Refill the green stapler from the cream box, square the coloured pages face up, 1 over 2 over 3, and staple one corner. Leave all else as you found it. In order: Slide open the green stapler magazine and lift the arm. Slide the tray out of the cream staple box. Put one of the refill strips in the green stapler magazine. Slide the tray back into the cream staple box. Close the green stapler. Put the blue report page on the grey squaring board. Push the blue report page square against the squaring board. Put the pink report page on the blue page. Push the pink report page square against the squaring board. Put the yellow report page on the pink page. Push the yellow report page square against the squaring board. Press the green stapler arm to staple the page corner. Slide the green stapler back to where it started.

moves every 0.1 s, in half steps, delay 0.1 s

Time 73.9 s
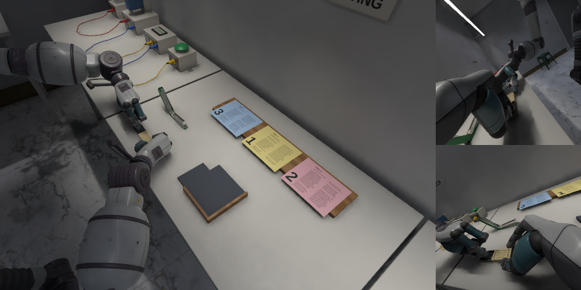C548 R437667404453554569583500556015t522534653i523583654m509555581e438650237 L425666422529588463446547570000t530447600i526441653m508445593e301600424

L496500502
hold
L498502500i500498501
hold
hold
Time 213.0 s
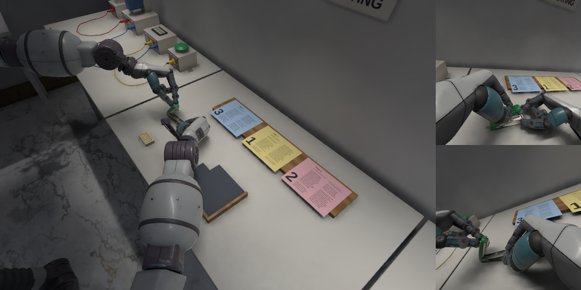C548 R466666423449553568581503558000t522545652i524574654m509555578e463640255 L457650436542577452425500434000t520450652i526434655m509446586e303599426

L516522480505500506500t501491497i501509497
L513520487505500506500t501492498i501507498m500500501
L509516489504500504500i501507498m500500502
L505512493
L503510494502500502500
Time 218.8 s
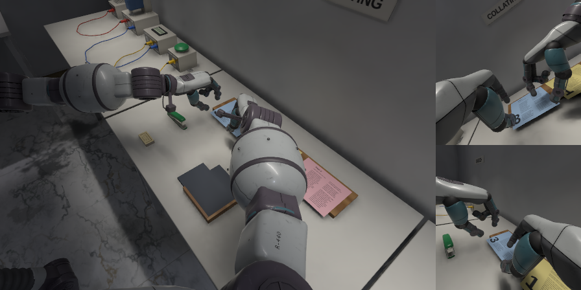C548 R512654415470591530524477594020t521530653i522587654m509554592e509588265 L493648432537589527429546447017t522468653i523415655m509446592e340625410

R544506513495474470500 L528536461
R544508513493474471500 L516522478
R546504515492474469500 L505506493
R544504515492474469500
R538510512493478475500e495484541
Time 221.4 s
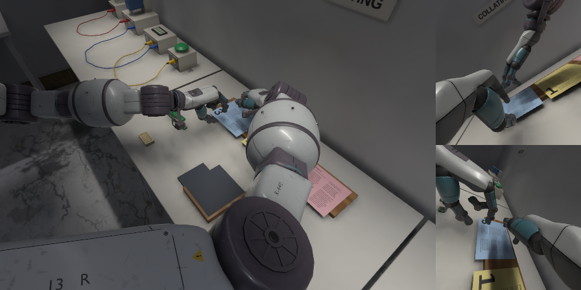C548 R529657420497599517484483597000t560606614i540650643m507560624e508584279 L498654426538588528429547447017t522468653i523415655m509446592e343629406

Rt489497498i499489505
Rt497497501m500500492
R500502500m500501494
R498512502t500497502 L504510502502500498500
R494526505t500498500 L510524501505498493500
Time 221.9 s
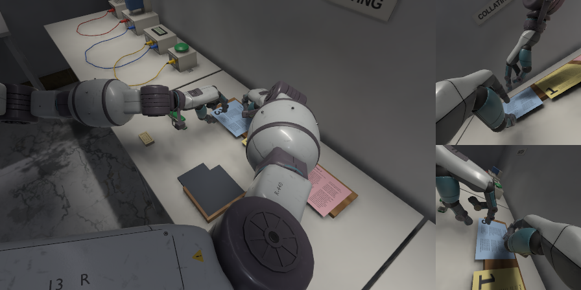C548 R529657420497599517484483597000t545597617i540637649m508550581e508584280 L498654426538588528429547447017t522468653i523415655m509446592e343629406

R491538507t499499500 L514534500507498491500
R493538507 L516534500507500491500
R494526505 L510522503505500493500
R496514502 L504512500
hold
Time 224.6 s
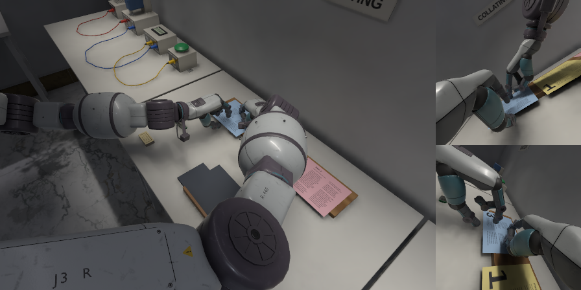C548 R527668421497598517484483597000t544596617i541637650m508550580e503591283 L501662426543584532433554449017t522468653i523415655m509446592e344634399

L500508500
L500510500
Ri499499500 L500508502
L500510500
L500500500
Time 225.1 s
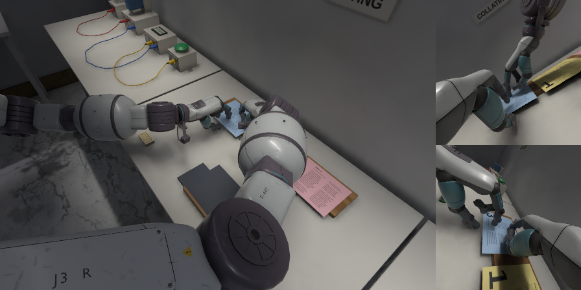C548 R527668421497598517484483597000t544596617i540635650m508550580e503591283 L501664426543584532433554449015t522466653i523415655m509446592e344635399

hold
Lt500502501
hold
R500500500
hold
Ri501500500 L502500502
R500502500 L507500505
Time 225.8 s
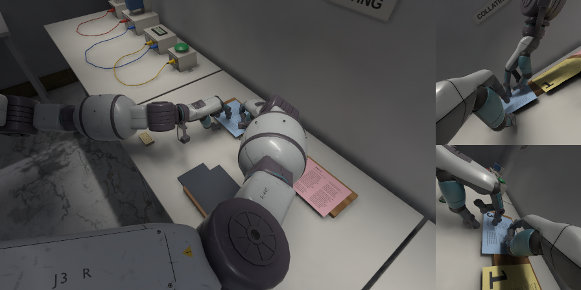C548 R527668421497598517484483597000t544596617i540635649m508550580e503591283 L501663426543584532433554449016t522467653i523415655m509446592e345634399

R500504500 L511500509
L511500509
Ri500500501 L509498507502500498500t500501500
L504494504505500493500
L500490498511500487500
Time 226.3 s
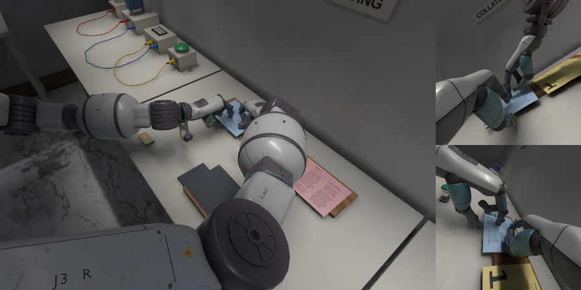C548 R527668421497598517484482597000t544596617i541637649m508550580e503591283 L504663428544583533433555450017t522468653i523415655m509446592e346635398

L496486496512500483500i500501500
Ri499498500 L496484498514500480500
L498480500516500480500t500499500e486524463
L500480500514500480500e490522465
L504476504512500483500
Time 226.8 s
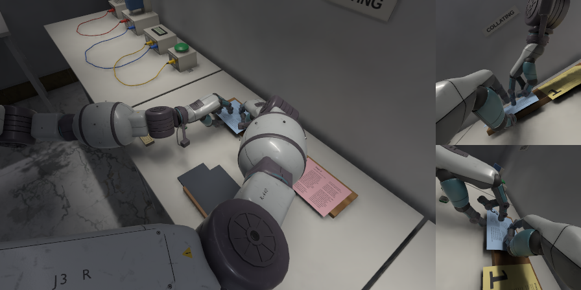C548 R527668421497598518484482597000t544596617i540637649m508550580e503591283 L503658428556571542443570457017t521468653i523416655m509446592e342640390

Ri500498501 L507478505509500489500
L513478511505498493500
L518484514
Ri500497501 L517494512
L515500512
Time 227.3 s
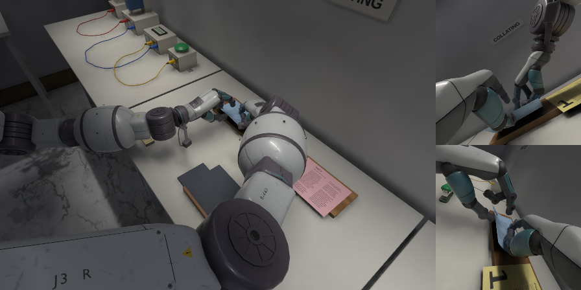C548 R527668421497598517484482597000t544596617i540637649m508550580e503591283 L507653431561565546449576461016t522468653i523416655m509446592e345642387

L511504509
L509506507
hold
hold
hold
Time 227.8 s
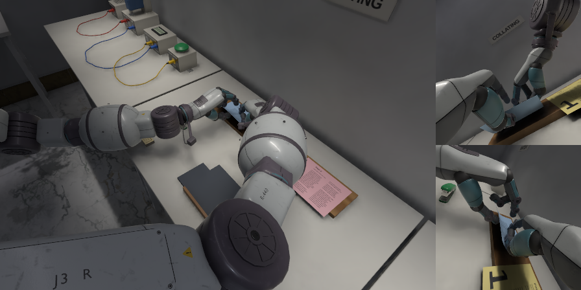C548 R527668421497598518484482597000t544596617i540636649m508550580e503591283 L509654432561565546449576461016t522468653i523416655m509446592e347642387

Ri499497502
Lt500498500i500503500
L500504498t500495500i501506500
L498506498
L498506498t500495500i501506500
Ri500497500 L496504498t499496500i500505500
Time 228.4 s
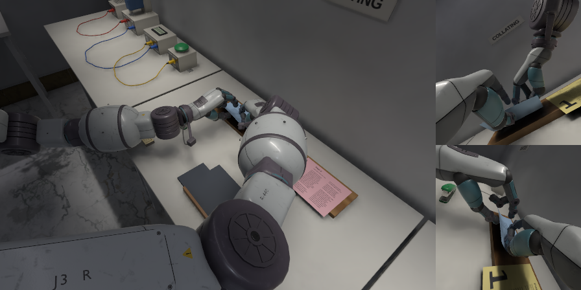C548 R527668421497598518484482597000t544596617i540636650m508550580e503591283 L509654432561565546449576461009t522463653i524421655m509446592e347642387

L496506496t499496500i500505500
L496506498t500495500i501506500
L498506498t500495500i501506500
L498504498t500495500i500506500
Ri500498501 L498506496t500495500i500506500
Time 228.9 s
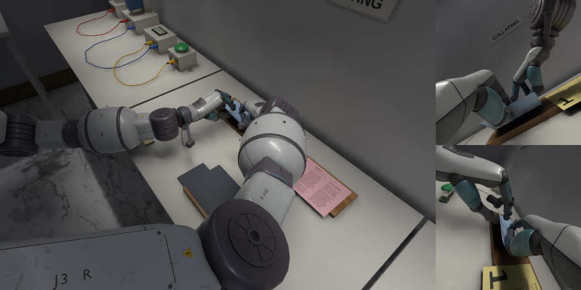C548 R527668421497598518484482597000t544596617i540636649m508550580e503591283 L508656431561565546449576461000t521456653i525430655m509446592e346643385

R502498500 L498504498t500495500i501506499e496496504
R502484500 L498504498t500495500i501506499e497496506
R507468491 L498502500t500494500i501505499e496498502
R523462469i500501500 Lt500493499e498502498
R542462445 L500498498498498498500t500495499i500504499
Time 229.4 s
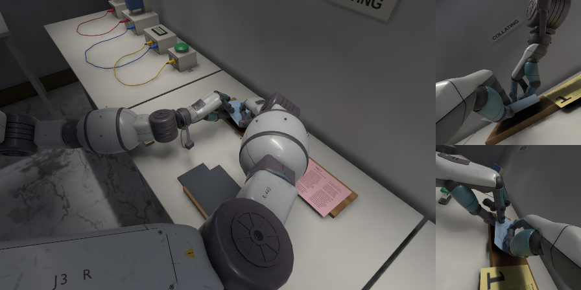C548 R528664420497598517484483597000t544596617i540634650m508550580e506588279 L507657431561565546449576461000t521452655i525434656m509446592e345642386

R554464429i500502499 L498486498491492493500t500490497i501509497m500500499
R560466421e522484431 L496476498485484490500t501487496i502512496m500501496
R557468417e522482429 L494470499483482488500t501486496i502514496
R549470416e520484425 L494466497485484490500m500500496
R526478409e516488412 L489458495m500500496
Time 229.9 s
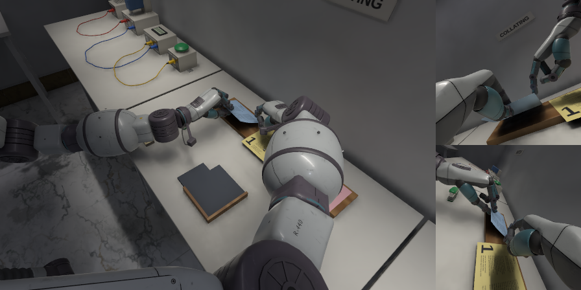C548 R542655401498598517485482597000t544596617i540636649m508550580e512584261 L506651430562565545459575448000t521451654i525434656m509447589e347645380

R505484401e513488398 L487448493498496498500m500500496
R490488396e506486391 L487444491m500500496
R486490395e502486391 L487444489t502484495i502512496m500500496
R486492393500500502500e496486392 L487444489m500500496
R486492395e492484394 L489454491m500499497
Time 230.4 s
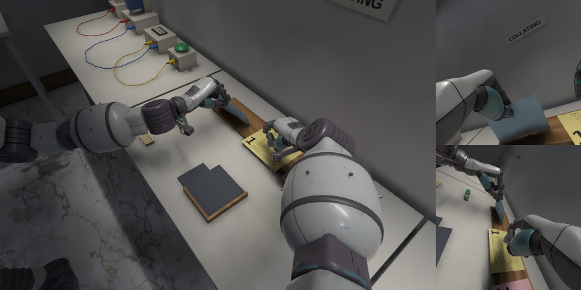C548 R542651374498598517485483597000t544596617i540636649m508550580e514580233 L503638428561565545462574445000t520453655i525435655m509446582e346644383

R486490395e489480399 L493470495m500499498
R486492395e485478401 L498492498m500498498
R488492395
R488490395
R486490395
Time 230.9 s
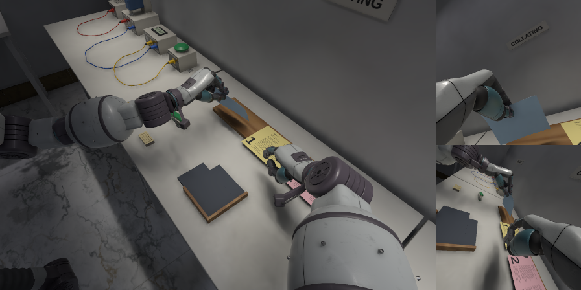C548 R539648346498598518485482597000t544596617i540636649m508550580e509574206 L502633427561565545462574445000t520453655i525435655m509444579e345643384

R488492407
R494496446
hold
hold
hold
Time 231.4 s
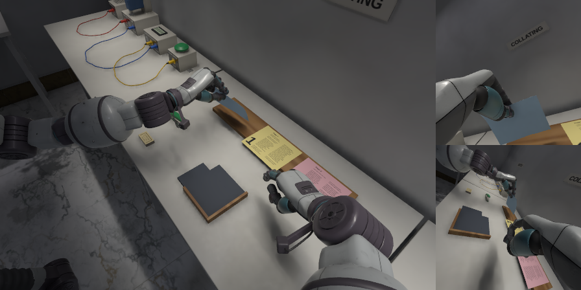C548 R537647331497598518485482597000t544596617i540636649m508550580e506571195 L501633427561565545462574445000t520453655i525435655m509444579e345643384

R500500500
hold
R498500496 L500498498
hold
L500500500
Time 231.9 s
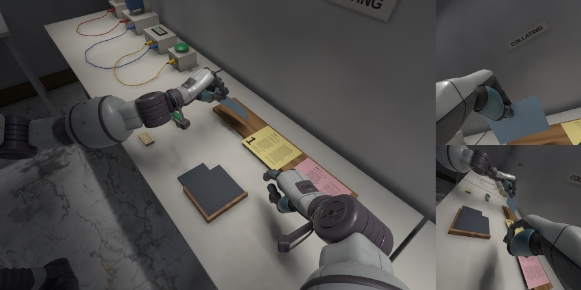C548 R537647331497598517485482597000t544596617i540636649m508550580e505571195 L502632427561565545462574445000t520453655i525435655m509444579e345643384

hold
hold
hold
L494500460500498498500
L487502423t502486496i502510497
R500500498 L485504401498498498500e493528440
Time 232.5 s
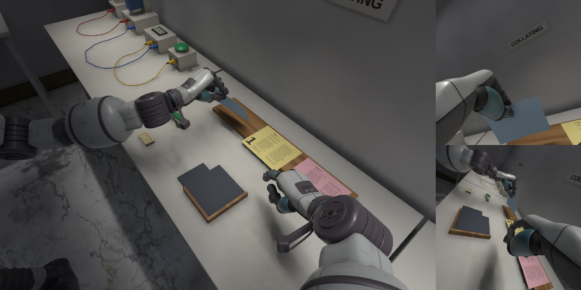C548 R537647331497598517485482597000t544596617i540636649m508550580e506571195 L501633422561565545463574445000t520453655i525435655m509444579e345646379

L485498403t501487496i501509497e496524444
L487500403498498498500m500500501e497524440
L485504403498498498500t501488496i501508497e497522436
L487502405498496498500m500501502e497520436
L485502405t501487497e498516444
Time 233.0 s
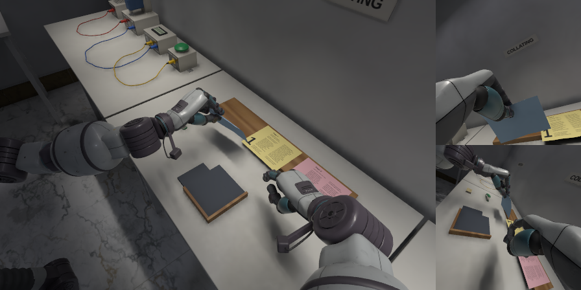C548 R537647331497598517485482597000t544596617i540636649m508550580e506571195 L497633397562564545465574443000t520454655i525436655m509444580e343652363

L487502403498498498500m500501502e499506476
L486504407t501487497e500506480
L485508417498498498500e498504480
L482520428m500500501e492506479
L479528452e480502486
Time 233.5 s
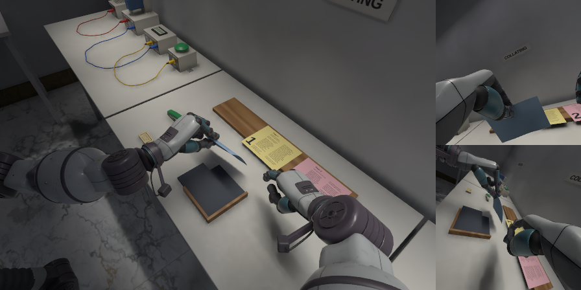C548 R537647331497598517485482597000t544596617i540636649m508550580e506571195 L493634373562564546467574441000t520453655i525436655m509445582e342653356

L477544470e470504487
L476546481e467502490
L476548481498500500500e466502488
L476542483498500502500e471500489
L478544484e473502491
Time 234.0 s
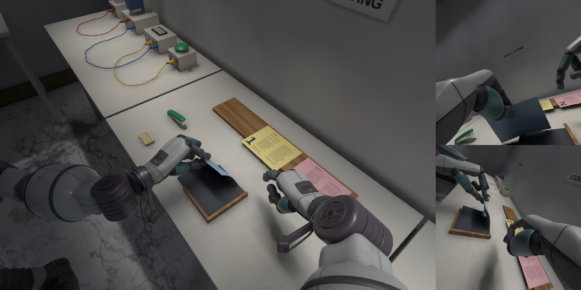C548 R537647331497598517485482597000t544596617i540636649m508550580e505571195 L487645365562564546467573441000t520453655i525436655m509445582e334654353

L480540486496500504500e479502490
L483538488496500504500e481502490
L487530489495500507500e487500491
L489530491493500511500e493500491
L491528493491500511500e497500490
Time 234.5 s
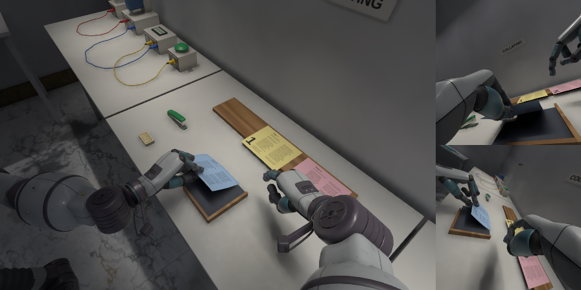C548 R537647331497598517485482597000t544596617i540636649m508550580e506571195 L482655362559568543464570438000t520453655i525436655m509445582e330654351

L493526495491500511500e497502492
L496516496493500509500
hold
hold
hold
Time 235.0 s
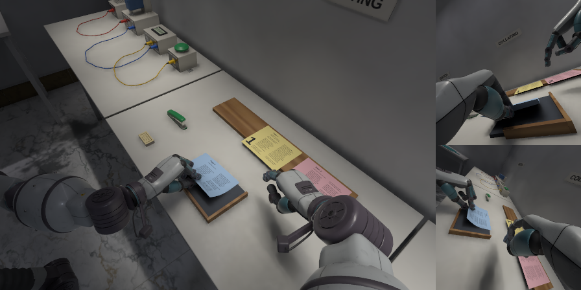C548 R537647331497598517485482597000t544596617i540636649m508550580e506571195 L480660361554575540459564435000t520453655i525436655m509445582e329655349

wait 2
R500500502
L500502502
R502500502
hold
R500500500
hold
L502500496
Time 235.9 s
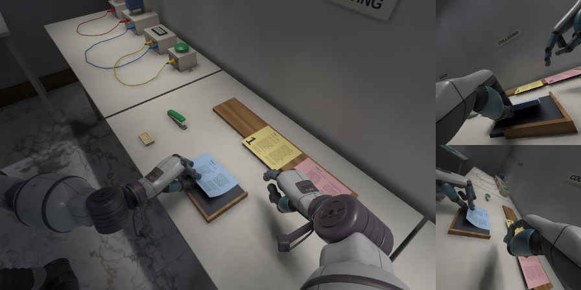C548 R537647331497598517485482597000t544596617i540636649m508550580e506571195 L481660361554575540459564435000t520453655i525436655m509445582e329655350

L505500491500504500500
L509500487500506500500
L510500485500506500500
L510500483500506500500
L510500483500506500500
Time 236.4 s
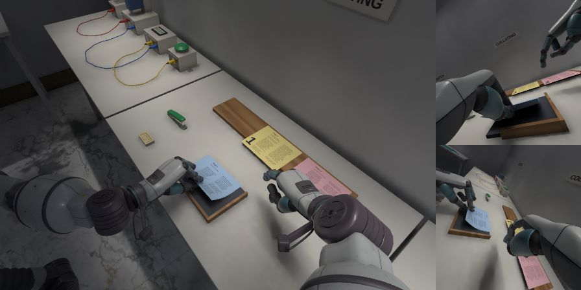C548 R537647331497598517485482597000t544596617i540636649m508550580e506571195 L483660358555575537457564437000t520453655i525436655m509445582e330655350

L507500487
hold
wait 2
L502498502t502490497i501505499m500500501
L502496504t501500498i499495500m500500505
L504496504t501511499i498484501m500500508
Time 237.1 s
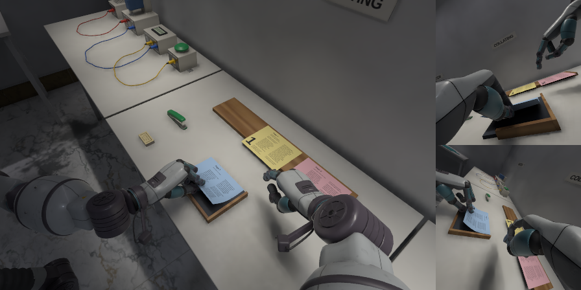C548 R537647331497598517485482597000t544596617i540636649m508550580e506571195 L484660356556575537456564437000t520453655i525436655m509445583e331655349

L502496504t501514499i498484500m500499508
L502496504t501513499i498482499m500500506
L500494504i499491499m500500503
L494486497t500502500e497498506
L485476490
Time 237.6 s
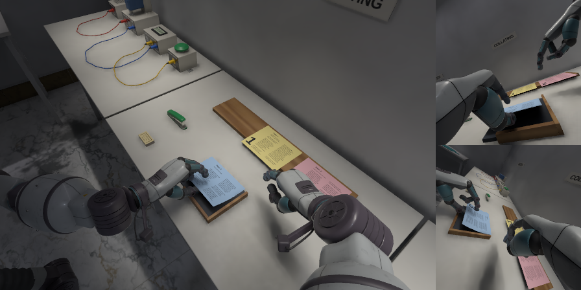C548 R537647331497598517485482597000t544596617i540636649m508550580e506571195 L484658357556575537456564437016t522468653i523416655m509445593e331655350

L478470486
L477472491500502502500
L473466507501506508500
L466462524502510516500e483490548
L462458538500514522500e486484568
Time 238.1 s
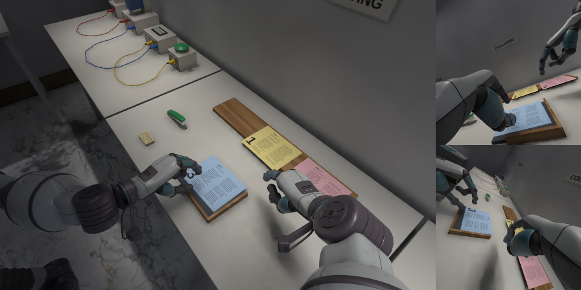C548 R537647331497598518485482597000t544596617i540636649m508550580e506571195 L478650356554576535452562439017t521468654i523416655m509445593e327653354

L463456542501516526500e488480576
L463454544501518526500e493476579
L464458540501516524500e497474577
L477474525502510516500
L491488509
